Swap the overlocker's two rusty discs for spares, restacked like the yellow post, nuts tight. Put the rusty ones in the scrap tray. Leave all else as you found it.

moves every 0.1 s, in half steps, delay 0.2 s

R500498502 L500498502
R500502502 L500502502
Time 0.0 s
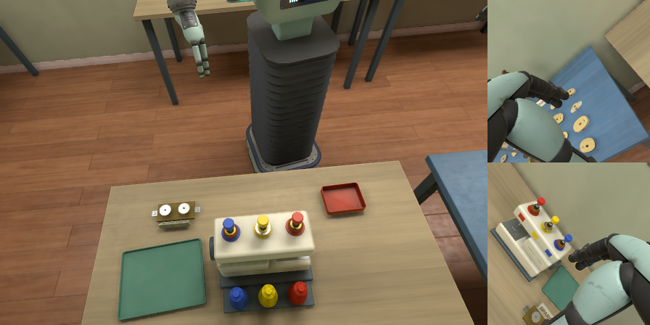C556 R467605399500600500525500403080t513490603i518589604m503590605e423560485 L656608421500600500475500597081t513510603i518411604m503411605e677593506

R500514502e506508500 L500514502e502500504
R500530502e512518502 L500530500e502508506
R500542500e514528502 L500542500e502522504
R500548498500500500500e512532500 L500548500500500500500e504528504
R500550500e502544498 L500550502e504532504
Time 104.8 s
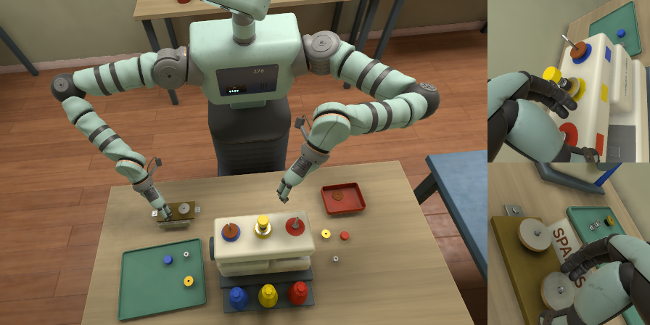C556 R418715349500600500555500416045t513510604i520568605m505569605e361632413 L518655332501600501568499573046t513490604i520432605m505431605e603628379

L412462456498482502500
L412470456498484502500
L412484454498484500500
L418502456498484502500
L438526468498484502500
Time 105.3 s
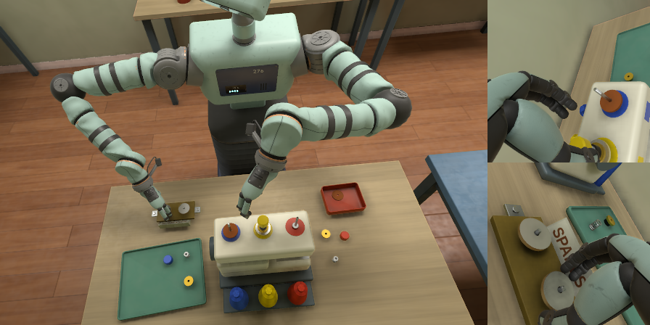C556 R418715349500600500555500416045t513510604i520568605m505569605e361632413 L493645319501600500555499583046t513490604i520432605m505431605e577619365

L460546480498488502500
L482554490498492502500
L498554496500494502500
L502550502
L502548504
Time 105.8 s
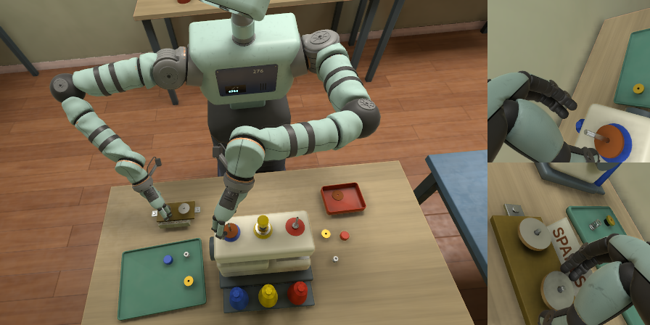C556 R418715349500600500555500416045t513510604i520568605m505569605e361632413 L480656312500600500545500589046t513490604i520432605m505431605e560623360

L502542502
L502536502
L502524502
L502514502
hold
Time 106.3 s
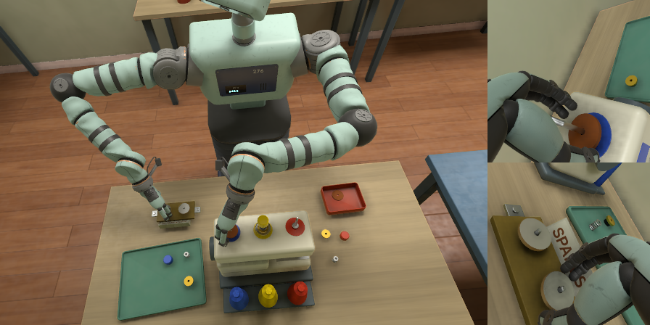C556 R418715349500600500555500416045t513510604i520568605m505569605e361632413 L480668312500600500545500589046t513490604i520432605m505431605e561629360

hold
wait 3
L504498504
hold
hold
hold
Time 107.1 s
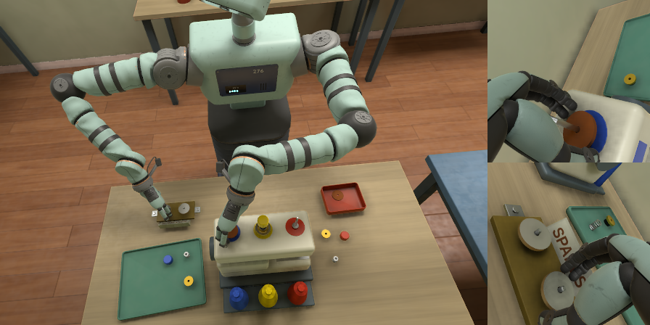C556 R418715349500600500555500416045t513510604i520568605m505569605e361632413 L480669312500600500545500589046t513490604i520432605m505431605e561630360

Rt500505500i500495500m500495500 Lt500494500i500505500m500505500
hold
Ri500495500m500495500 Li500505500m500505500
Rt500504500i500495500m500495500 Lt500496500i500505500m500505500
Rt500504500i500495500m500495500 Lt500496500i500505500m500505500
Ri500501500m500495500 Lt499500500i501500500m500505500
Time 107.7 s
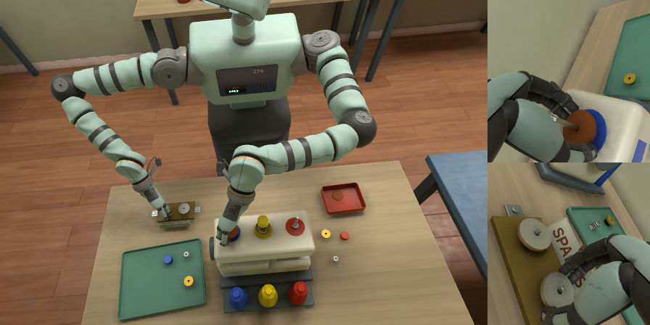C556 R418715349500600500555500416036t513515604i520564605m505564605e361632413 L481669312500600500545500589036t513485604i520436605m505436605e561630360

Rt500501500i500499500m500499500 Lt500499500i500501500m500501500
Rt500505499i500496499m500498499 Lt500494499i499503499m500502499
Rt500510498i499493499m500496498 Lt501490498i499506499m500503498
Rm500495498 Lt501493499i499504499m500503499
R502492502t500510498i499493499m500494498 L504490502t500493499i500505499m500504499
